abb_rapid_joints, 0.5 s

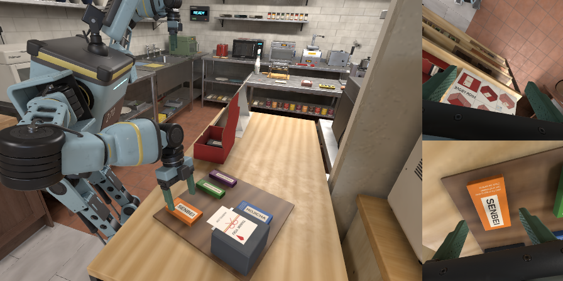R joints 124 73 -115 127 -109 80 -85, 413 -377 66, 19 -17 -97, 63 77 -1, 82. L joints 25 132 24 104 139 -102 27, 325 372 429, 0 0 -100, 0 100 0, 110. Torso joints 458. Base. Camera 461 -920 559, 6 88 -47, 100 -4 4
T_ROB_R: MoveAbsJ [124.1,73.1,-115.3,126.6,-109.1,79.7,-84.7], vmax, fine, tool0;
T_ROB_R: g_MoveTo 81.9;
T_ROB_L: MoveAbsJ [25.2,132.3,24.3,103.9,139.4,-102.2,27.2], vmax, fine, tool0;
T_ROB_L: g_MoveTo 110.0;
Set_torso [457.9];
Set_base [0.0,0.0,0.0];

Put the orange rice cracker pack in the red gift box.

T_ROB_R: MoveAbsJ [121.5,70.9,-120.7,123.6,-114.1,73.0,-82.9], vmax, fine, tool0;
T_ROB_L: MoveAbsJ [25.3,132.3,24.3,103.7,139.5,-102.3,27.2], vmax, fine, tool0;
Set_torso [457.1];
Set_base [0.0,-0.1,0.0];
